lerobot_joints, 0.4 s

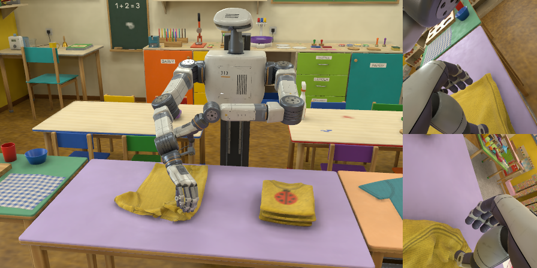R joints 74 11 -68 29 87 -42 -48, 816 -122 46, 27 -5 -96, 63 76 14, 46, tips 15 16 124, 21 77 125, 4 77 125, -13 78 122, -27 80 109. L joints 77 6 -87 89 82 -44 -6, 463 -207 92, 1 -17 -99, -7 98 -17, 70, tips 15 -4 124, 22 -89 125, 4 -89 125, -13 -90 122, -28 -90 109. Torso joints 578. Camera 1933 89 752, -92 -13 -37, -13 99 -1
{"right_j1.pos": 74.4, "right_j2.pos": 11.2, "right_j3.pos": -68.3, "right_j4.pos": 29.4, "right_j5.pos": 87.0, "right_j6.pos": -42.1, "right_j7.pos": -47.7, "right_grip.pos": 48, "right_thumb_x.pos": 15.3, "right_thumb_y.pos": 15.8, "right_thumb_z.pos": 124.1, "right_index_x.pos": 20.8, "right_index_y.pos": 76.8, "right_index_z.pos": 125.4, "right_middle_x.pos": 3.9, "right_middle_y.pos": 76.7, "right_middle_z.pos": 125.3, "right_ring_x.pos": -12.6, "right_ring_y.pos": 77.5, "right_ring_z.pos": 121.8, "right_little_x.pos": -27.2, "right_little_y.pos": 79.6, "right_little_z.pos": 109.1, "left_j1.pos": 77.2, "left_j2.pos": 6.5, "left_j3.pos": -87.0, "left_j4.pos": 88.5, "left_j5.pos": 81.6, "left_j6.pos": -44.5, "left_j7.pos": -6.1, "left_grip.pos": 73, "left_thumb_x.pos": 15.3, "left_thumb_y.pos": -4.2, "left_thumb_z.pos": 124.1, "left_index_x.pos": 21.5, "left_index_y.pos": -89.2, "left_index_z.pos": 125.2, "left_middle_x.pos": 4.0, "left_middle_y.pos": -89.1, "left_middle_z.pos": 125.1, "left_ring_x.pos": -12.5, "left_ring_y.pos": -90.2, "left_ring_z.pos": 121.5, "left_little_x.pos": -27.5, "left_little_y.pos": -89.6, "left_little_z.pos": 109.1, "t1.pos": 578.2}

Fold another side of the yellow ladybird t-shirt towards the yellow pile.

{"right_j1.pos": 76.9, "right_j2.pos": 16.9, "right_j3.pos": -69.6, "right_j4.pos": 37.4, "right_j5.pos": 87.1, "right_j6.pos": -46.3, "right_j7.pos": -44.0, "right_grip.pos": 47, "right_thumb_x.pos": 15.3, "right_thumb_y.pos": 16.6, "right_thumb_z.pos": 124.2, "right_index_x.pos": 20.8, "right_index_y.pos": 77.2, "right_index_z.pos": 125.3, "right_middle_x.pos": 4.0, "right_middle_y.pos": 76.5, "right_middle_z.pos": 125.3, "right_ring_x.pos": -12.6, "right_ring_y.pos": 77.7, "right_ring_z.pos": 121.8, "right_little_x.pos": -27.2, "right_little_y.pos": 79.8, "right_little_z.pos": 109.1, "left_j1.pos": 77.2, "left_j2.pos": 6.5, "left_j3.pos": -87.0, "left_j4.pos": 88.5, "left_j5.pos": 81.6, "left_j6.pos": -44.5, "left_j7.pos": -6.1, "left_grip.pos": 73, "left_thumb_x.pos": 15.3, "left_thumb_y.pos": -4.4, "left_thumb_z.pos": 124.2, "left_index_x.pos": 21.5, "left_index_y.pos": -89.4, "left_index_z.pos": 125.1, "left_middle_x.pos": 4.1, "left_middle_y.pos": -89.5, "left_middle_z.pos": 124.9, "left_ring_x.pos": -12.5, "left_ring_y.pos": -89.6, "left_ring_z.pos": 121.4, "left_little_x.pos": -27.9, "left_little_y.pos": -90.9, "left_little_z.pos": 108.9, "t1.pos": 578.6}
